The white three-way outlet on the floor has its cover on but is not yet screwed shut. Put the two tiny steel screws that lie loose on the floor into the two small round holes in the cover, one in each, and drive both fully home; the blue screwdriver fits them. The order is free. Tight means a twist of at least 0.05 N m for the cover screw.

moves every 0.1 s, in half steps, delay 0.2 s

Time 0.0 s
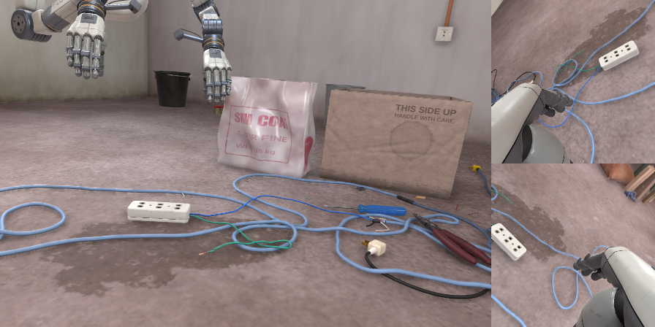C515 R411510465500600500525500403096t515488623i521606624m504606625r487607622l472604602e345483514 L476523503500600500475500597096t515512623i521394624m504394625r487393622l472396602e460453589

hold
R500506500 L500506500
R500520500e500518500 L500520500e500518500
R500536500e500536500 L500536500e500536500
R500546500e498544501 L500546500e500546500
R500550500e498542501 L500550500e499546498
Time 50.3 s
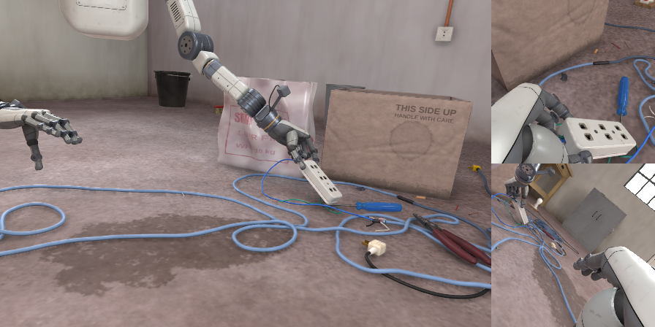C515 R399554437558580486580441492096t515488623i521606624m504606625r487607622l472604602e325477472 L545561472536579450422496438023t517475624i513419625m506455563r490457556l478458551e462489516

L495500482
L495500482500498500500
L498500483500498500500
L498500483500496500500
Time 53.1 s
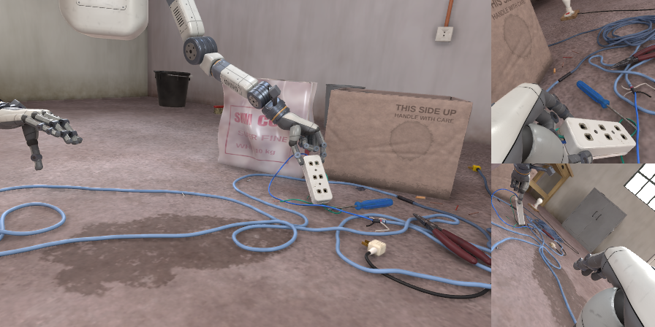C515 R399554437558580486580441492096t515488623i521606624m504606625r487607622l472604602e325477472 L547558474518591463402515490023t517475624i513419625m506455563r490457556l478458551e464491527

L506498528502494499500
L509498529502494499500
L510500526500494500500
L511500519
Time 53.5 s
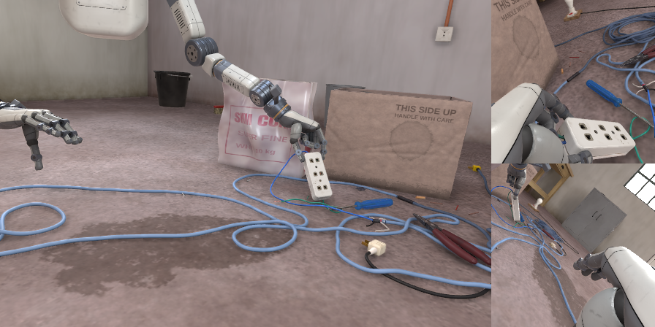C515 R399554437558580486580441492096t515488623i521606624m504606625r487607622l472604602e325477472 L548557480519592465402516489023t517475624i513419625m506455563r490457556l478458551e464492532

L504500507500498500500
hold
hold
hold
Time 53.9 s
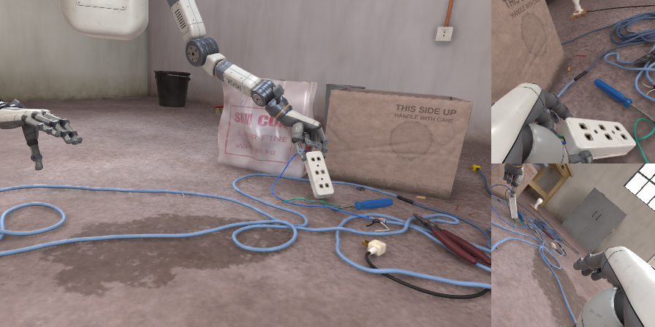C515 R399554437558580486580441492096t515488623i521606624m504606625r487607622l472604602e325477472 L550557484520592466402516486023t517475624i513419625m506455563r490457556l478458551e465492533

hold
L499480489500498500500
L499466478498494501500
L497476461493488504500
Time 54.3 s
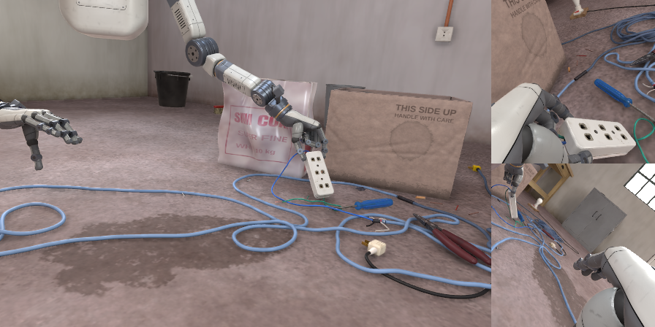C515 R399554437558580486580441492096t515488623i521606624m504606625r487607622l472604602e325477472 L549557483520592466402516486023t517475624i513419625m506455563r490457556l478458551e465492533

L493498449489484504500
L491506443489482504500
L491506443489480504500
L491506441487480505500
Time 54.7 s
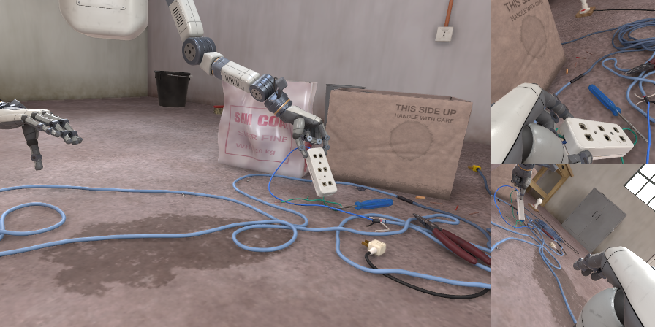C515 R399554437558580486580441492096t515488623i521606624m504606625r487607622l472604602e325477472 L548553474521590463404512476023t517475624i513419625m506455563r490457556l478458551e463491527

L491510446489482504500
L494516464492488502500
L497522481
L500526491497498499500
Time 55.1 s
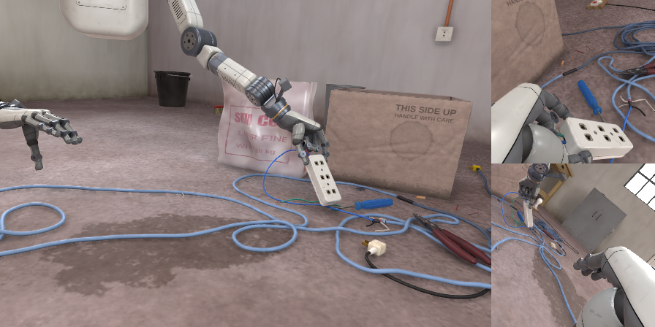C515 R399554437558580486580441492096t515488623i521606624m504606625r487607622l472604602e325477472 L546555462523588458408507462023t517475624i513419625m506455563r490457556l478458551e465486513

L500520500
L497512511
L496508514502502504500
L499502519505508504500
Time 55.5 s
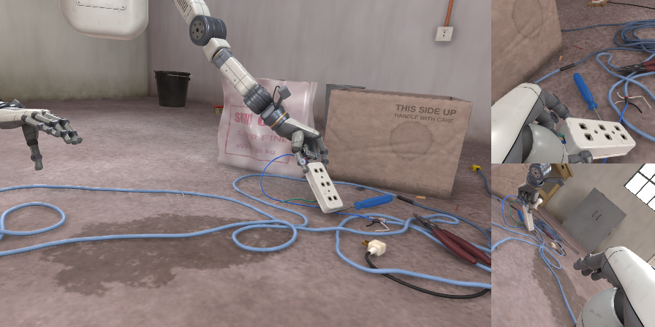C515 R399554437558580486580441492096t515488623i521606624m504606625r487607622l472604602e325477472 L546560460524587457408507461023t517475624i513419625m506455563r490457556l478458551e472479507

L505494525509512504500
L506494528509514504500
L509492525509514504500
L508494523511514503500
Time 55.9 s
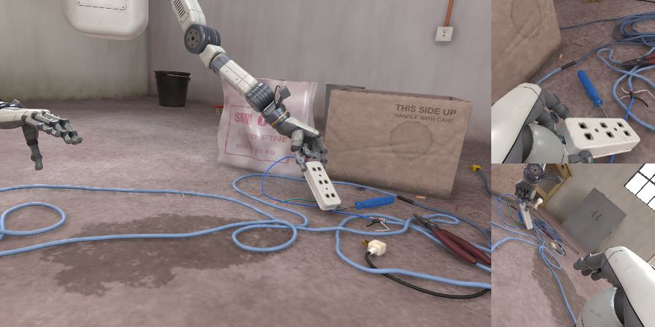C515 R399554437558580486580441492096t515488623i521606624m504606625r487607622l472604602e325477472 L546559465519589459406505467023t517475624i513419625m506455563r490457556l478458551e467485512

L507494517508512502500
L502498508
hold
hold
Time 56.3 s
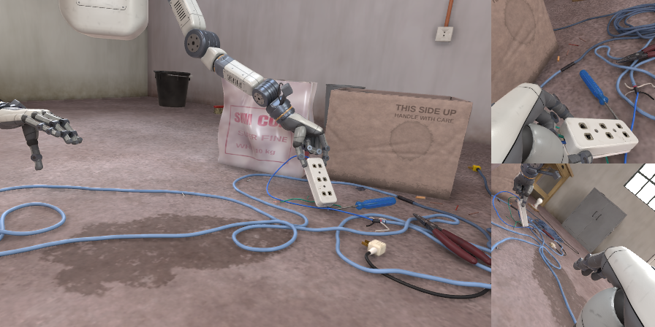C515 R399554437558580486580441492096t515488623i521606624m504606625r487607622l472604602e325477472 L548558469514592463403505476023t517475624i513419625m506455563r490457556l478458551e467487517

L486474492e469516501
L467450482500502500500
L444456469501510502500
L425472455504520503500
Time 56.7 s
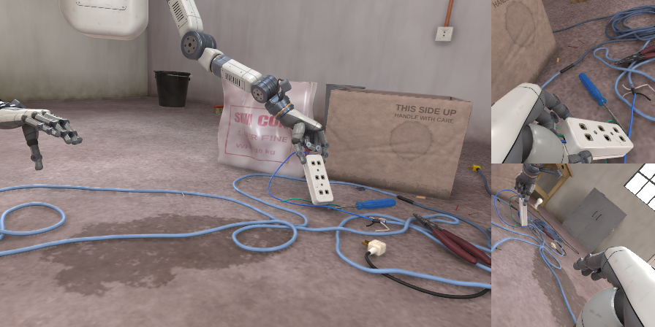C515 R399555437558580486580441492096t515488623i521606624m504606625r487607622l472604602e325477472 L545555468514592463403505476023t517475624i513419625m506455563r490457556l478458551e464488518

L416486448504526503500e468518525
L414494447502528504500e489512538
L415500449503530505500e503508539
L414500447503530505500e509504529
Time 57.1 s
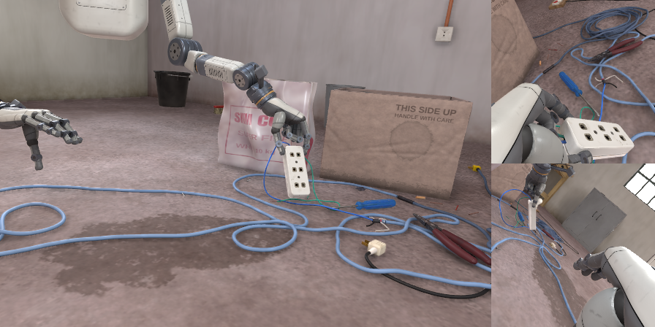C515 R399554437558580486580441492096t515488623i521606624m504606625r487607622l472604602e325477472 L529549459507593464400504491023t517475624i513419625m506455563r490457556l478458551e454494521

L414500447503530505500e512500521
L415498449502528504500e508498510
L416498451502528504500e498500496
L417500450503528505500e499500489
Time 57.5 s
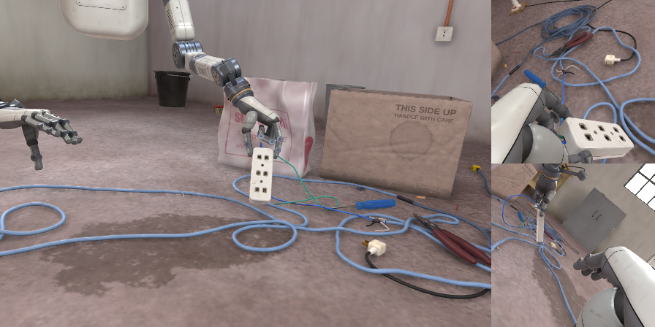C515 R398554437558580486580441492096t515488623i521606624m504606625r487607622l472604602e325477472 L510549447496594466401501513023t517475624i513419625m506455563r490457556l478458551e455495527

L429498454502524504500e508496489
L449498469504518503500
L472498483501510502500
hold
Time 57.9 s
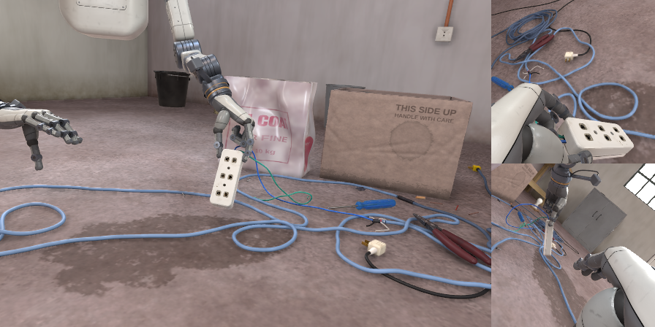C515 R399554437558580486580441492096t515488623i521606624m504606625r487607622l472604602e325477472 L493549438488594469405498531023t517475624i513419625m506455563r490457556l478458551e455494526

hold
hold
hold
L529500511500490500500
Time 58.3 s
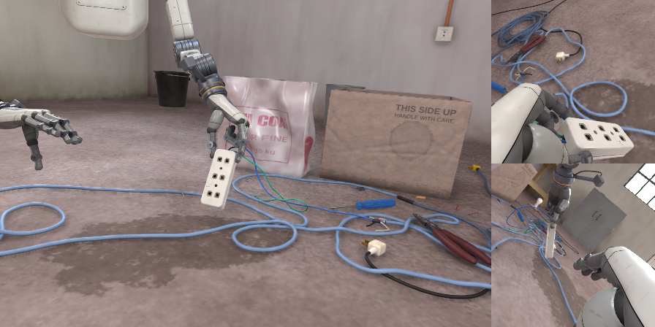C515 R399554437558580486580441492096t515488623i521606624m504606625r487607622l472604602e325477472 L491549436486594470406497534023t517475624i513419625m506455563r490457556l478458551e455494525

L558502523500480500500
L575502529500472500500
L579502532500470500500
L582500533500470500500
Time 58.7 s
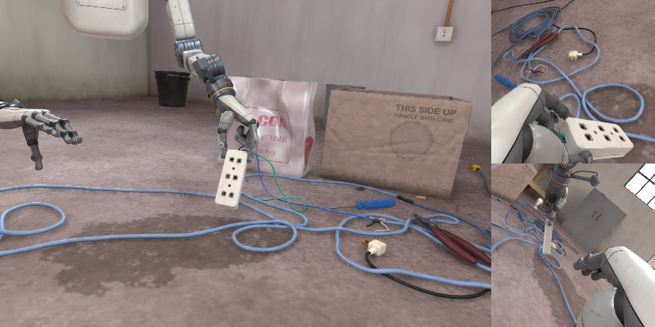C515 R399554437558580486580441492096t515488623i521606624m504606625r487607622l472604602e325477472 L499549440489594469403497524023t517475624i513419625m506455563r490457556l478458551e456494525

L582500533500470500500
L582502533499470498500
L585502533499470498500
L582502533500470500500
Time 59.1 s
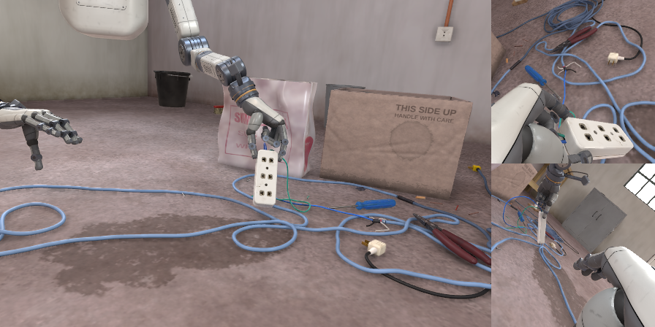C515 R399554437558580486580441492096t515488623i521606624m504606625r487607622l472604602e325477472 L517550447496594467400497502023t517475624i513419625m506455563r490457556l478458551e460492523

L583500534502470499500
L581504535502474499500
L578508535500482500500
L568512533499490498500
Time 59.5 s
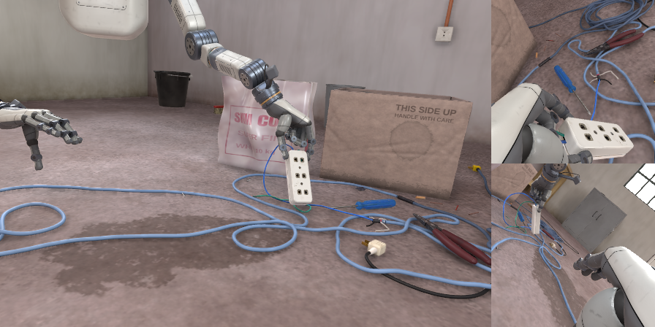C515 R399554437558580486580441492096t515488623i521606624m504606625r487607622l472604602e325477472 L535550454504594467402497480023t517475624i513419625m506455563r490457556l478458551e466487517

L551510527
L527506515
hold
L500502500
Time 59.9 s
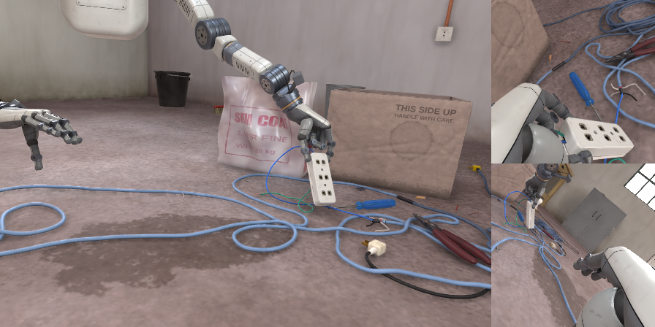C515 R399554437558580486580441492096t515488623i521606624m504606625r487607622l472604602e325477472 L548553460506594467404497474023t517475624i513419625m506455563r490457556l478458551e475479512

hold
hold
hold
L495508498494496489500
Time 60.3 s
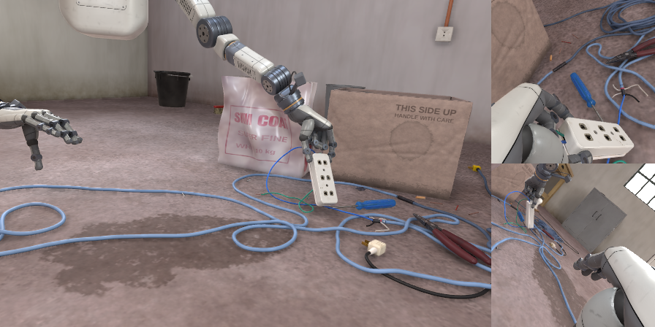C515 R399554437558580486580441492096t515488623i521606624m504606625r487607622l472604602e325477472 L549553460506594467403497474023t517475624i513419625m506455563r490457556l478458551e476478511

L492518498488496482500
L493524499488498486500
L498522501495500496500
L501512502505502502500
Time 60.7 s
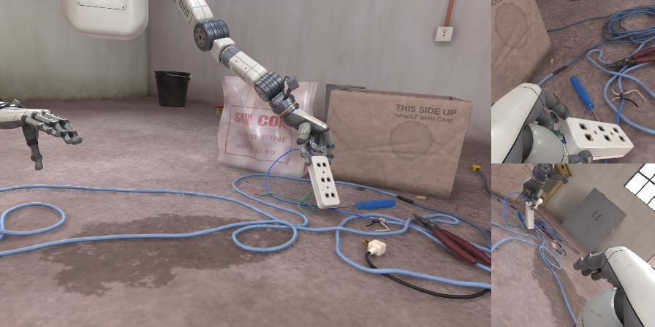C515 R399554437558580486580441492096t515488623i521606624m504606625r487607622l472604602e325477472 L548555460515591462404504472023t517475624i513419625m506455563r490457556l478458551e474480513

L504498507511506503500
L508492507517508506500
L512490505520512507500
L513486507520514507500
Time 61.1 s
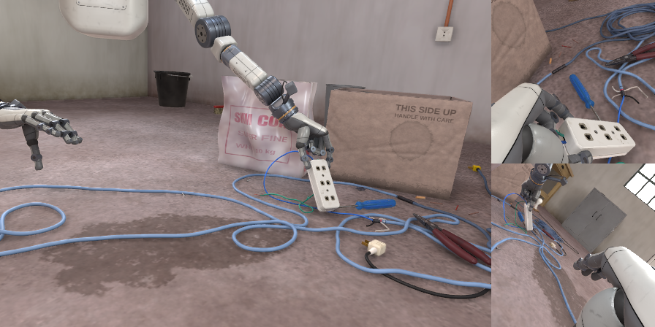C515 R399554437558580486580441492096t515488623i521606624m504606625r487607622l472604602e325477472 L548557461512593466403504475023t517475624i513419625m506455563r490457556l478458551e475478510

L512490514519516506500e517478493
L511492517516516505500e513488502
L509494516514514504500e509494504
L508496510508508502500e505496502
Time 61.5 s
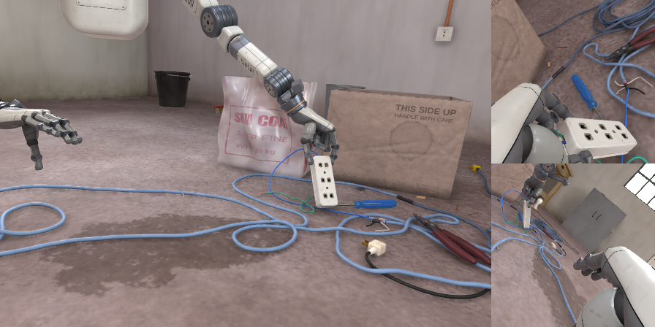C515 R399554437558580486580441492096t515488623i521606624m504606625r487607622l472604602e325477472 L551555464505598479401502486023t517475624i513419625m506455563r490457556l478458551e479471506

Le503500501
L500500500
Le498500501
hold
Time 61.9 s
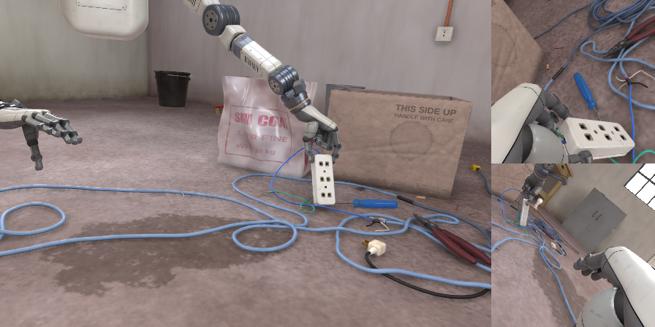C515 R399554437558580486580441492096t515488623i521606624m504606625r487607622l472604602e325477472 L552554465502599483400501492023t517475624i513419625m506455563r490457556l478458551e481471507

hold
hold
hold
hold
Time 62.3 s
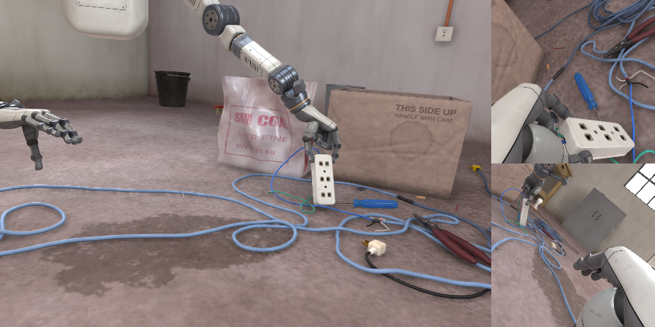C515 R399554437558580486580441492096t515488623i521606624m504606625r487607622l472604602e325477472 L551554465502599483400501491023t517475624i513419625m506455563r490457556l478458551e480471507

L506500511500508500500e495520521
L512500525502516499500e492538543
L515500531502520499500e498530542
L516498530502520499500e506514531
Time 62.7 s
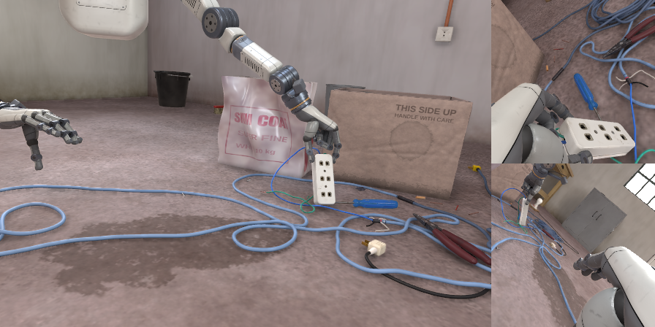C515 R399554437558580486580441492096t515488623i521606624m504606625r487607622l472604602e325477472 L552555467502599483400501495023t517475624i513419625m506455563r490457556l478458551e480472508

L518498529503520501500e511502524
L518500529503520501500e515496519
L518500529502516499500e518490515
L519500526499512498500e518482508
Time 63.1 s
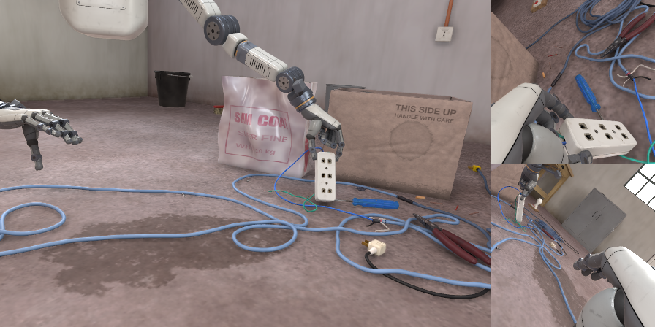C515 R399555437558580486580441492096t515488623i521606624m504606625r487607622l472604602e325477472 L556554473499599485401501510023t517475624i513419625m506455563r490457556l478458551e481476516

L517500523e521474497
L514500517500502500500
L508498510e515478494
hold
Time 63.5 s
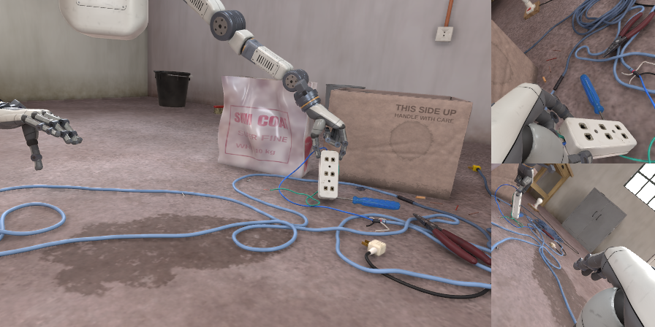C515 R399554437558580486580441492096t515488623i521606624m504606625r487607622l472604602e325477472 L559554479499599484402501517023t517475624i513419625m506455563r490457556l478458551e485472518

L501498502
hold
hold
hold
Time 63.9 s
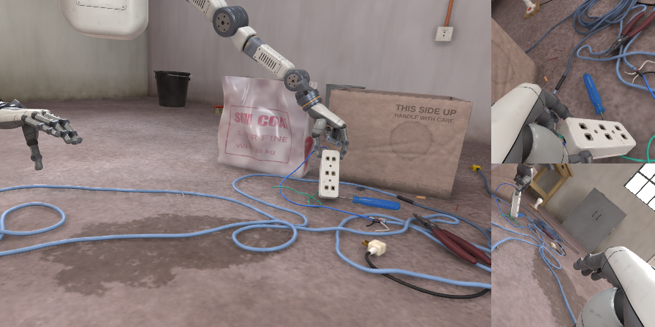C515 R399554437558580486580441492096t515488623i521606624m504606625r487607622l472604602e325477472 L560554480499599485402501518023t517475624i513419625m506455563r490457556l478458551e487470517

hold
L500490496e483530519
L498478492498496501500e469552535
L494474494497494499500e469548535
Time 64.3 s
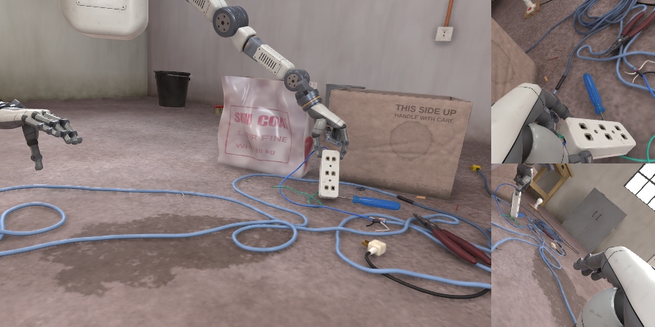C515 R399554437558580486580441492096t515488623i521606624m504606625r487607622l472604602e325477472 L560554480498599485402501518023t517475624i513419625m506455563r490457556l478458551e487470517

L485486501487482498500e464546534
L478502514477464496500
L473514522470452496500
L472514524468448495500
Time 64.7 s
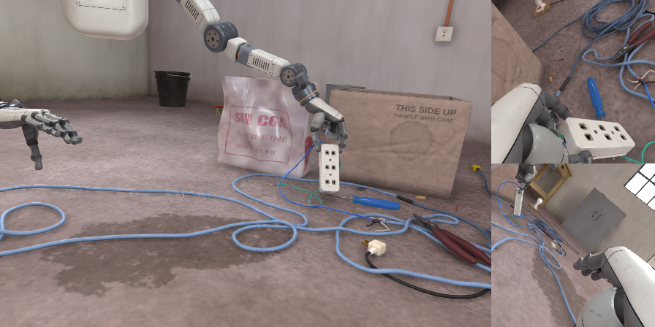C515 R399554437558580486580441492096t515488623i521606624m504606625r487607622l472604602e325477472 L558551479501598478400503507023t517475624i513419625m506455563r490457556l478458551e480480524

L472514524468448495500
L472514524468448495500
L471516523469448497500
L471518523470448496500
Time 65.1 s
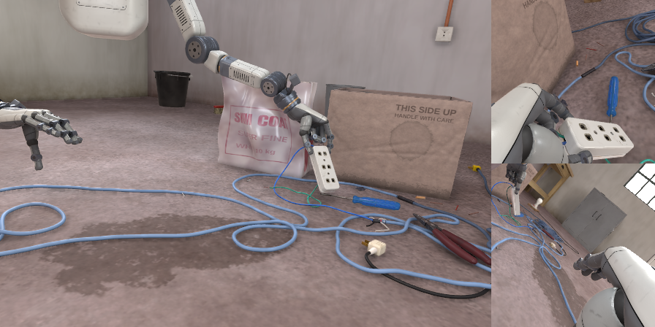C515 R399554437558580486580441492096t515488623i521606624m504606625r487607622l472604602e325477472 L553553484517590459405503468023t517475624i513419625m506455563r490457556l478458551e466490527

L479526516477460496500
L489536509487478498500
L494528497495488498500
L491512484497490499500
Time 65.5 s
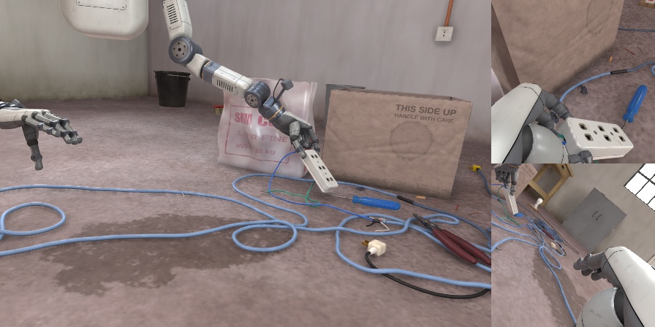C515 R399554437558580486580441492096t515488623i521606624m504606625r487607622l472604602e325477472 L548558488534581451420497439023t517475624i513419625m506455563r490457556l478458551e454493521

L490502478500492500500
L490500478501492502500
L492500477500492500500
L494500476500492500500
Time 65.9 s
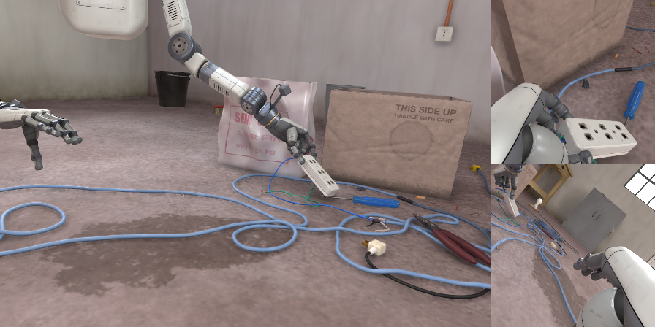C515 R399554437558580486580441492096t515488623i521606624m504606625r487607622l472604602e325477472 L546561485537580452425496434023t517475624i513419625m506455563r490457556l478458551e454492517

L494500476500492500500
L495500475500492500500
L496500477500494500500
L498500476500492500500
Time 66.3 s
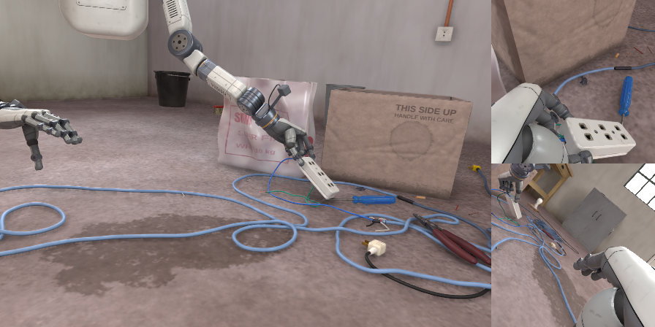C515 R399554437558580486580441492096t515488623i521606624m504606625r487607622l472604602e325477472 L545561479540580455429496430023t517475624i513419625m506455563r490457556l478458551e455490513

L500502475501492502500
L502500474500492500500
L502500474500492500500
L502500478500492500500
